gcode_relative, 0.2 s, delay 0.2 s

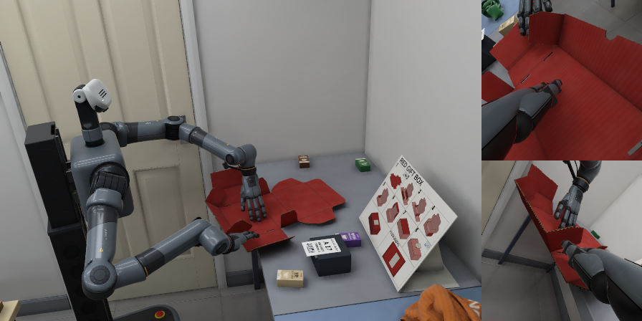R 430 -312 795, 17 13 -98, 74 64 21, 27, tips 58 103 74, 33 140 101, 6 153 101, -22 144 97. L 589 -18 811, 5 37 -93, 8 93 37, 28, tips 58 -103 74, 33 -142 97, 6 -154 100, -22 -144 97. Base. Camera 75 -1518 1770, 28 86 -43, 93 -35 -8

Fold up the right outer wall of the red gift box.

T1 G91 G1 X27.9 Y-11.1 Z26.6 A-7.8 B7.9 C3.1 S26.6
T2 G91 G1 X0.0 Y0.0 Z0.0 A0.0 B0.0 C0.0 S13.9
